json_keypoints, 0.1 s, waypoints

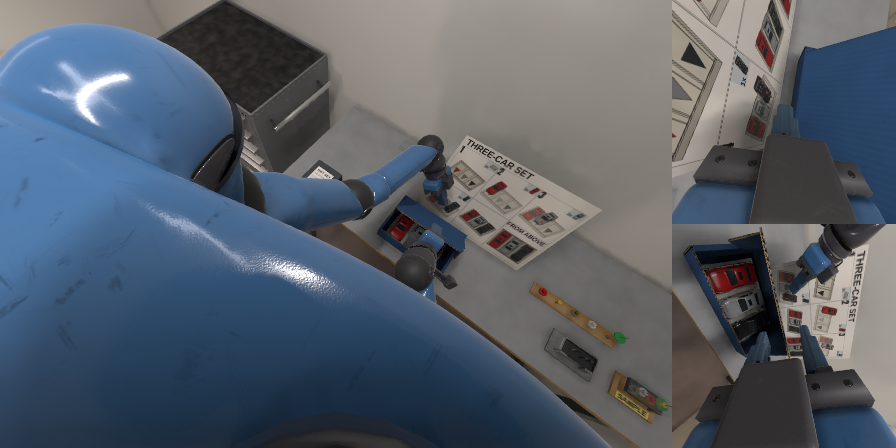R 416 -22 245, 76 1 -65, 65 0 76, 44. L 619 -1 120, 0 -57 -82, -100 -1 0, 0. Base. Camera 75 36 887, 29 24 -93, 63 -77 0
{"right": {"points": [324.6, -23.0, 323.6, 394.7, -22.4, 221.1, 436.6, -22.4, 269.9]}, "left": {"points": [619.1, 67.7, 218.1, 609.5, -1.0, 119.7, 629.5, -0.9, 119.7]}, "base": [0.0, 0.0, 0.000]}

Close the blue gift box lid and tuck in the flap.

{"right": {"points": [324.3, -22.9, 323.8, 394.5, -22.3, 221.3, 436.3, -22.2, 270.1]}, "left": {"points": [617.0, 68.7, 207.7, 607.6, -0.2, 109.4, 627.6, 0.0, 109.4]}, "base": [-0.1, 0.3, 0.000]}
